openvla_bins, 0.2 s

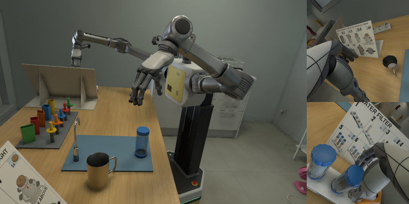R -576 -254 1551, -11 92 38, 16 40 -91, 66, tips 12 10 134, 25 92 136, 7 92 135, -11 44 71. L -21 -22 660, -10 92 39, 63 -24 74, 104, tips 9 10 133, 25 -112 135, 6 -113 135, -11 -113 131. Base. Camera 601, 10 -92 -39

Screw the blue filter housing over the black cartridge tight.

127 127 128 133 89 112 162 128 128 128 128 128 128 128 128 128 128 128 128 128 128 128 128 128 128 255 128 128 128 128 128 128 128 128 128 128 128 128 128 128 128
